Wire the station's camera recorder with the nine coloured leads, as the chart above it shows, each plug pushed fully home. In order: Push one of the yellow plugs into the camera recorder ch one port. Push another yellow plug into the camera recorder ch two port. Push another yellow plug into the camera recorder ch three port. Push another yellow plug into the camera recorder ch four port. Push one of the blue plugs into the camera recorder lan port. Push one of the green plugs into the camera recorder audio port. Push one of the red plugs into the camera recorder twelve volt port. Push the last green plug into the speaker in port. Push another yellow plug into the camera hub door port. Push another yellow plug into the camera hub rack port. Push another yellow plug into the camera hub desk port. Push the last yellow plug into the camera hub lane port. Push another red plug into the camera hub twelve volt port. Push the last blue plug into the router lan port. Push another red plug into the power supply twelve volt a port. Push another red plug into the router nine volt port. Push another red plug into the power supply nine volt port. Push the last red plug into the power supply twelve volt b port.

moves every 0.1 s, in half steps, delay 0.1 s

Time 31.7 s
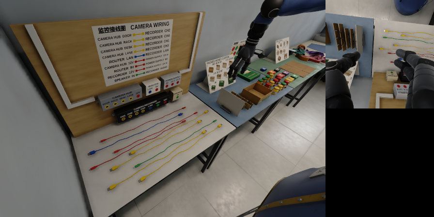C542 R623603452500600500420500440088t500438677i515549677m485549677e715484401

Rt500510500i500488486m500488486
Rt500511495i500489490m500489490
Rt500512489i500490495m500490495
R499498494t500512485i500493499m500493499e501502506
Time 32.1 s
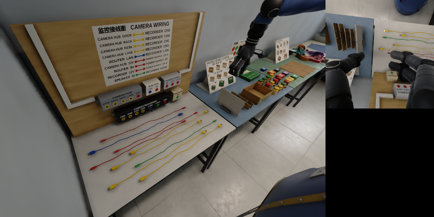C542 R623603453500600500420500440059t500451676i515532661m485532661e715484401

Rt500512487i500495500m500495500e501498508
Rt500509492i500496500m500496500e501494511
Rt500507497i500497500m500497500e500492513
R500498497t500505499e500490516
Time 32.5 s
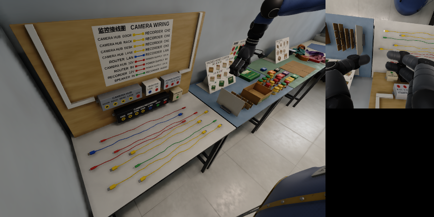C542 R623603452500600500420500440037t500466660i515525660m485525660e715482402

Rt500505500e500486516
Rt500503500e499484517
Rt500505499i500497499m500497499e499484517
Rt500503500i500499500m500499500e500484518
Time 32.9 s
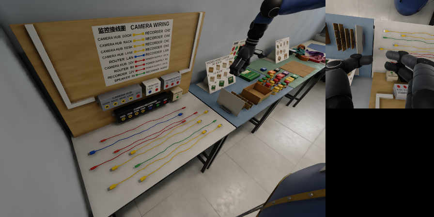C542 R623603453500600500420500440027t500473658i515523660m485523660e714478404

Rt500504499i500497499m500497499e500482518
Rt500501500i500501500m500501500e499480517
R499498494e499482517
Rt500499501e499482517
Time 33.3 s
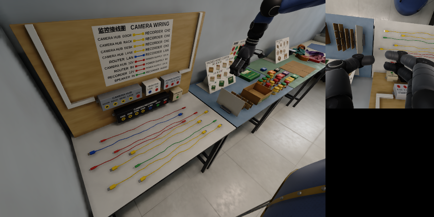C542 R623603453500600499420500440022t500477658i515521660m485521660e713473408

Re499482517
Re499484514
R498494496e500488513
Re500492510
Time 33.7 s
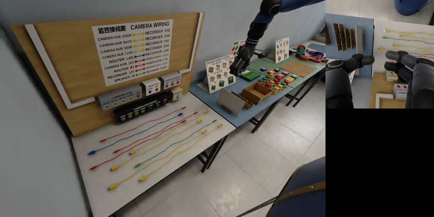C542 R623603453500600500420500440024t500476658i515522660m485522660e712468411

Re501494508
R501496496
hold
hold
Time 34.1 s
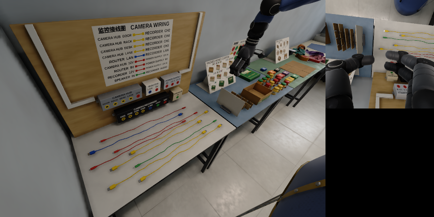C542 R623603453500600500420500440024t500476659i515522660m485522660e711466412

hold
hold
B500501500
B501508503
B503521508
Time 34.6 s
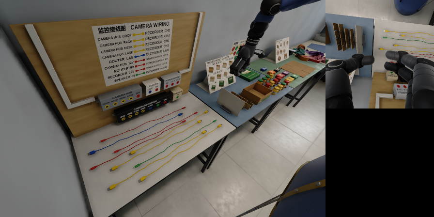C542 R623603452500600500420500440024t500476659i515522660m485522660e711466412

B505536514
B506548518
B507556521
B507558522
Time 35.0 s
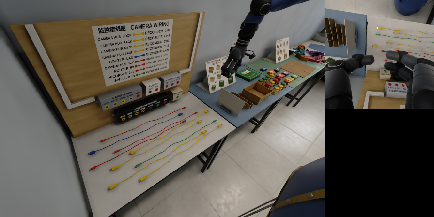C542 R608603448500600499422499438024t500476659i515522660m485522660e692466409

B506555521
B505547518
B504535514
B503520508
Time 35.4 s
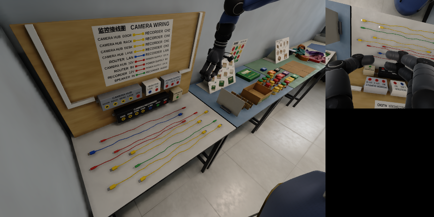C542 R572602432501600500426501433024t500476659i515522660m485522660e665466401

hold
hold
hold
hold
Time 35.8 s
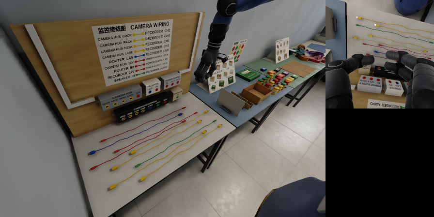C542 R566603430500600500427500432024t500476659i515522660m485522660e659467399

hold
hold
hold
hold
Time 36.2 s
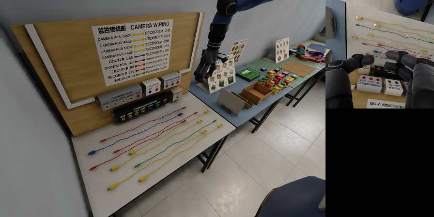C542 R566603430500600500427500432024t500476659i515522660m485522660e658466399

hold
hold
E498501
E482506
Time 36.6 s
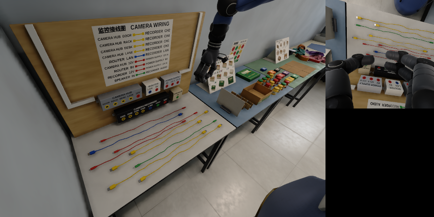C542 R566603430500600500427500432024t500476659i515522660m485522660e658466399

E456516
E431525
E423528
E438522
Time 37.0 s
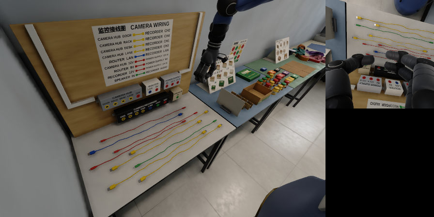C542 R566603430500600500427500432024t500476659i515522660m485522660e658466399

hold
hold
hold
hold
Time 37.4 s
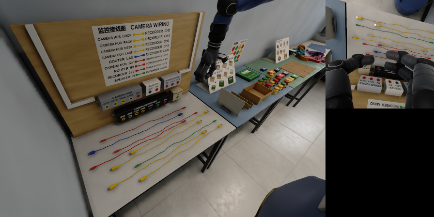C542 R566603430500600500427500432024t500476659i515522660m485522660e658466399

hold
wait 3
R501496498
R503496499
R504496500500502500500
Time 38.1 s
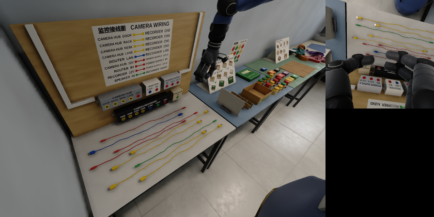C542 R566603430500600500427500432024t500476659i515522660m485522660e658466399

R508496502502504501500
R512494503502504501500
R513494506502504501500
R514494507502506501500e506500496
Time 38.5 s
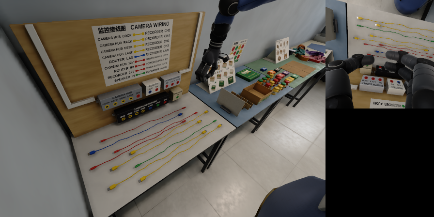C542 R568602431500600500425500433024t500476659i515522660m485522660e660467399

R516494508503508499500
R517494510503508499500
R519494511502508501500
R523494513502508501500e520506494
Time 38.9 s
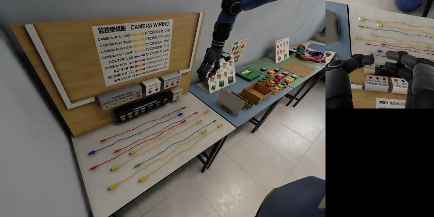C542 R571602434500600501422501437024t500476659i515522660m485522660e663466397

R527494513502510501500e520502492
R527494513504510502500e521504492
R528494516504510502500e525508494
R530494516502512501500e523508493
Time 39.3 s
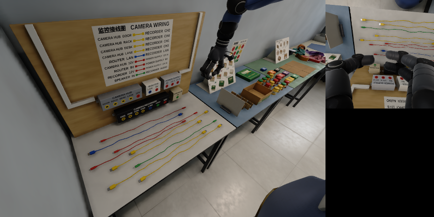C542 R576601437499600503418500443024t500476659i515522660m485522660e668467395

R534494516502514501500e527508491
R534496516504514502500e528510491
R537496515504514502500e528510491
R539498516502514501500e528512491
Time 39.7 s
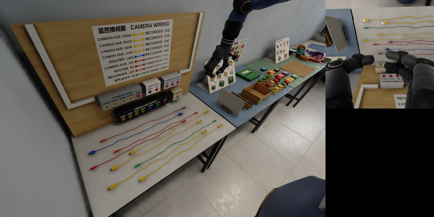C542 R583601442497600504413500451024t500476659i515522660m485522660e674468393

R539498516504514502500e529514490
R541500515504516502500e532514489
R541500515504516502500e532516489
R543500516501516503500e532518489
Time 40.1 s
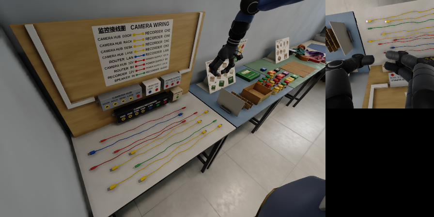C542 R593601446496600507408499462024t500476659i515522660m485522660e681469390

R544504514501516503500e532518489
R545506513501518503500e534520490
R545508513502518501500e534522490
R545508513502518501500e531524491
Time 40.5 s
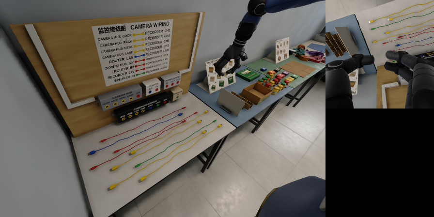C542 R601603450495600507404497472024t500476659i515522660m485522660e688473387

R544512510501518503500e535526488
R544514510501518503500e534528490
R543516507501520503500e534532490
R541518506500520504500e534532490
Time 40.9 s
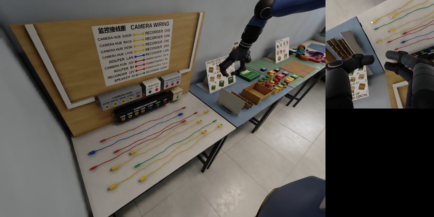C542 R612606453493599509401495486024t500476659i515522660m485522660e696477384

R542520505500518504500e535534488
R540522504500518504500e531536490
R539526503498518504500e530540492
R535528501498518504500e527542495
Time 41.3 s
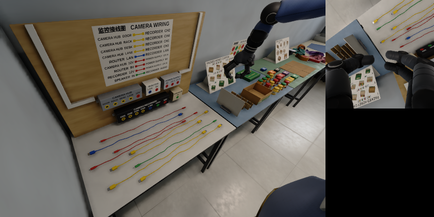C542 R621612455491599509400491500024t500476659i515522660m485522660e703483381

R533532500498518504500e527546495
R531532499498518504500e524546496
R528536498498518504500e524548496
R524536496498518504500e521548497
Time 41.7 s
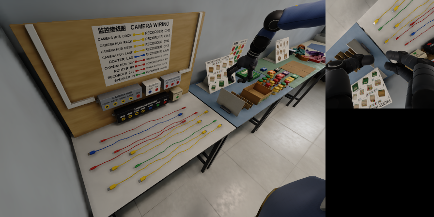C542 R628619456489599508402488514024t500476659i515522660m485522660e709491379

R522540495496518503500e520554501
R520540494496518503500e517554501
R515544492496516503500e514552502
R512544493496516503500e515552501
